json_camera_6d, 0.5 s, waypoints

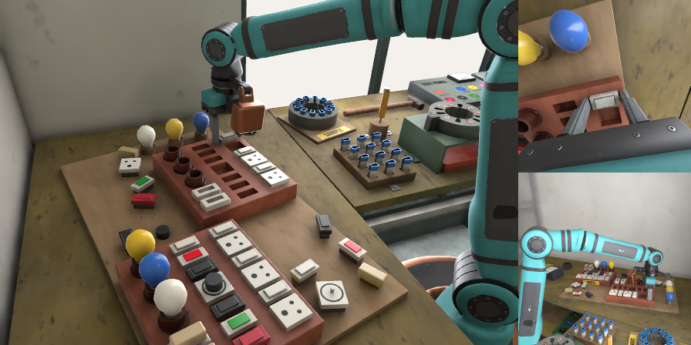R -79 -95 1032, -3 83 56, 84 -29 47, 55. Base. Camera 568, 3 -83 -56
{"arm": {"position": [-0.079, -0.095, 1.032], "rotation": [-0.549, -0.479, 0.685, 0.836, -0.289, 0.467], "gripper": 0.055}, "base": [0.000, 0.000, 0.000]}

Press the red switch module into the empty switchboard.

{"arm": {"position": [-0.091, -0.109, 1.000], "rotation": [-0.511, -0.497, 0.701, 0.859, -0.268, 0.437], "gripper": 0.055}, "base": [0.000, 0.000, 0.000]}
